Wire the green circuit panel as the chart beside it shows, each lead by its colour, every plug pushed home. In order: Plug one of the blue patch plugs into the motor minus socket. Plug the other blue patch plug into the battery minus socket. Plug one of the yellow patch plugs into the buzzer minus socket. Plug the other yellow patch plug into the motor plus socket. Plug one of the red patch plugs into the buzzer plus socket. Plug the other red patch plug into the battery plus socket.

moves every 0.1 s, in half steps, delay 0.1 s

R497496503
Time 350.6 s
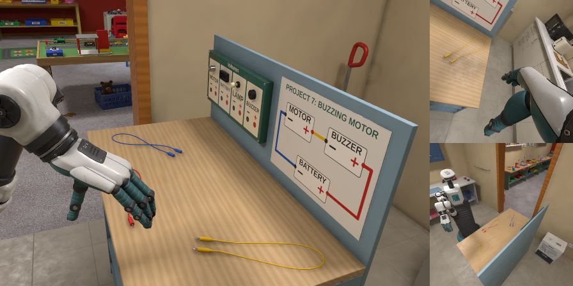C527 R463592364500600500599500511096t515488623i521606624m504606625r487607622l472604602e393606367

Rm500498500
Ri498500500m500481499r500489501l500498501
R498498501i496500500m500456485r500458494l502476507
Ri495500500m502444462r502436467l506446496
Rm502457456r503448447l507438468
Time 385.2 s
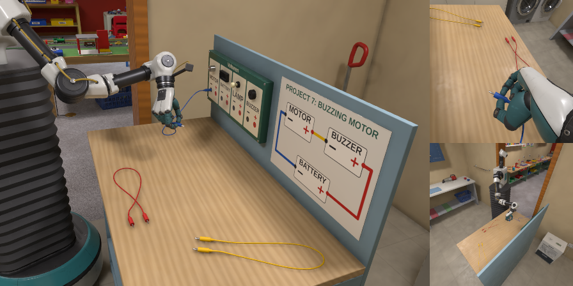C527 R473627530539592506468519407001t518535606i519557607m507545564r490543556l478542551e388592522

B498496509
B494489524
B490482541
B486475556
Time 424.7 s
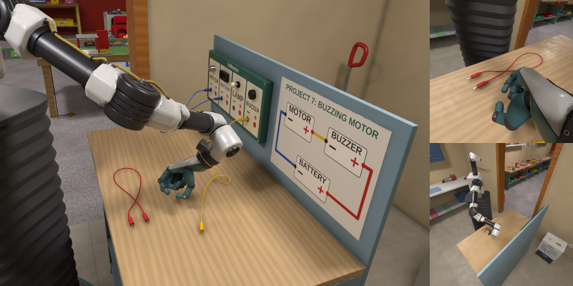C527 R477650455477586455411500545010t517529606i518565608m506544574r490540566l479539560e460567426

B465480535
B464479537
B461477540
B459476542
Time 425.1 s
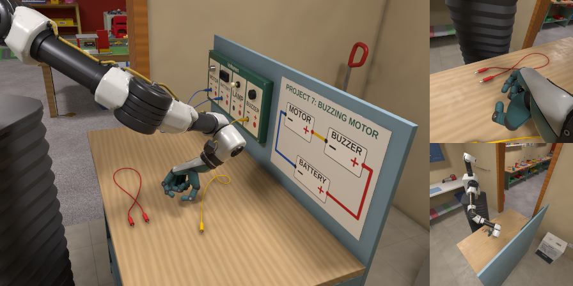C527 R482650452482586453407500536010t517529606i518565608m506544574r490540566l479539560e468567422

B458475543
B458476543
B458475543
B457475543
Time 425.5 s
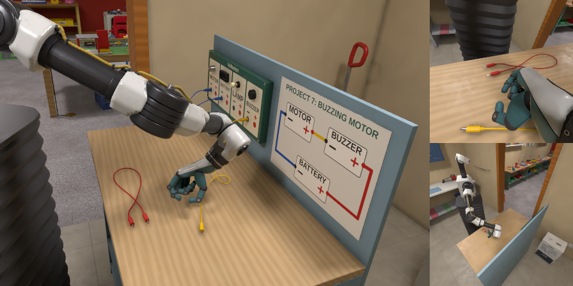C527 R487650450488587451403499524010t517529606i518565608m506544574r490540566l479539560e477567418

B458476542
B460477541
B462478539
B464479537
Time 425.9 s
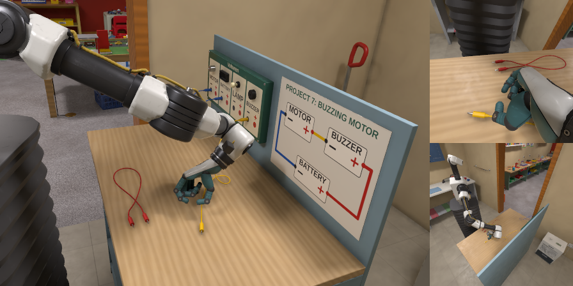C527 R493650448494587450401499512010t517529606i518565608m506544574r490540566l479539560e487567415

B466481534
B470483530
B473484528
B476487524
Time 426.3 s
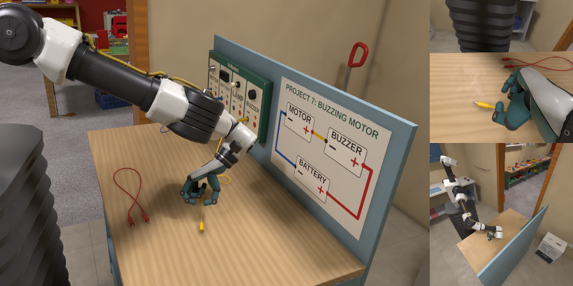C527 R497650447498587450400500502010t517529606i518565608m506544574r490540566l479539560e494567414

B480489520
B484491516
B490494511
B494497506
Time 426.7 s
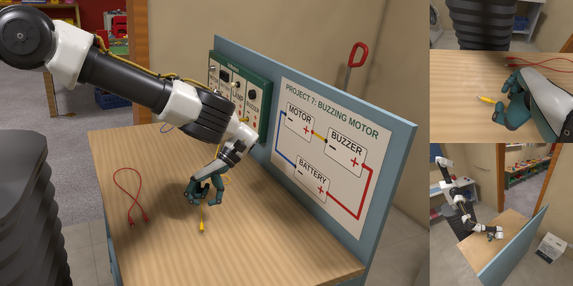C527 R500650447501587450400499497010t517529606i518565608m506544574r490540566l479539560e498567413

hold
hold
hold
hold
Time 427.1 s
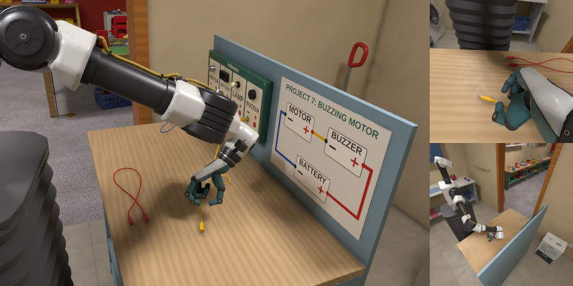C527 R500650447502586450400500496010t517529606i518565608m506544574r490540566l479539560e499567413

hold
R493516475500498500500
R491536455
R489550451
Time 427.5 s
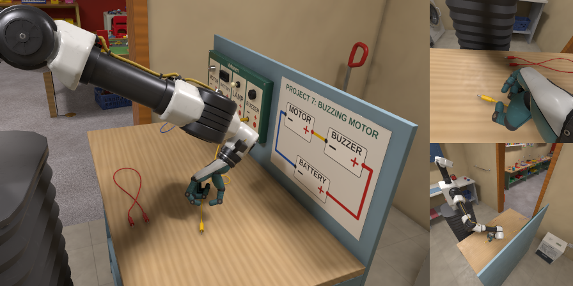C527 R500652445502586450400499495010t517529606i518565608m506544574r490540566l479539560e499568411

R492548465
R494540483
R496530493501498497500
R496516499
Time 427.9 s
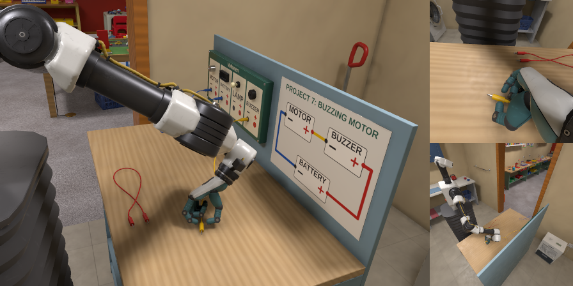C527 R499661438502586450400499495010t517529606i518565608m506544574r490540566l479539560e495575409

hold
R498498501500500500500
Rt500505500i501495500
hold
